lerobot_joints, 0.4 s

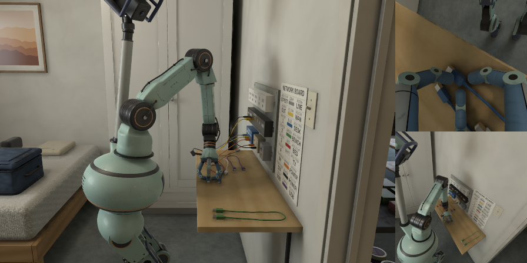R joints -19 41 124 -45 41 -7, 294 1 807, -19 -52 -83, 30 78 -55, 26, tips 0 -21 132, 19 9 132, -19 10 132. Torso joints 285. Base. Camera -144 -1226 1344, 29 93 -23, 96 -30 1
{"j1.pos": -19.1, "j2.pos": 41.2, "j3.pos": 124.1, "j4.pos": -45.0, "j5.pos": 40.5, "j6.pos": -6.6, "grip.pos": 18, "thumb_x.pos": 0.0, "thumb_y.pos": -21.3, "thumb_z.pos": 132.3, "index_x.pos": 18.6, "index_y.pos": 9.5, "index_z.pos": 131.9, "middle_x.pos": -18.5, "middle_y.pos": 9.7, "middle_z.pos": 132.0, "t1.pos": 285.2, "forward.pos": 0.0, "left.pos": 0.0, "turn_left.pos": 0.0}

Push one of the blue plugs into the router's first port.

{"j1.pos": -19.2, "j2.pos": 42.0, "j3.pos": 123.4, "j4.pos": -44.7, "j5.pos": 40.9, "j6.pos": -6.8, "grip.pos": 9, "thumb_x.pos": 0.0, "thumb_y.pos": -14.7, "thumb_z.pos": 132.4, "index_x.pos": 13.2, "index_y.pos": 7.5, "index_z.pos": 132.0, "middle_x.pos": -12.9, "middle_y.pos": 7.8, "middle_z.pos": 132.2, "t1.pos": 285.1, "forward.pos": 0.1, "left.pos": 0.0, "turn_left.pos": 0.0}
